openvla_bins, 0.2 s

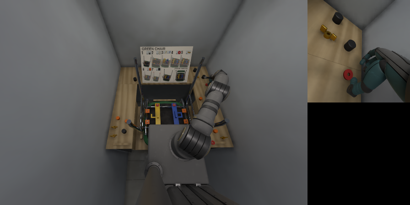R 498 -183 930, -1 50 87, 43 -78 45, 25, tips 13 13 90, 14 65 91, 5 37 62. Base. Head 0 62. Camera 913, 0 -47 -88

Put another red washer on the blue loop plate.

128 128 129 128 128 128 78 128 128 128 128 128 128 128 128 128 128 128 128 128 128
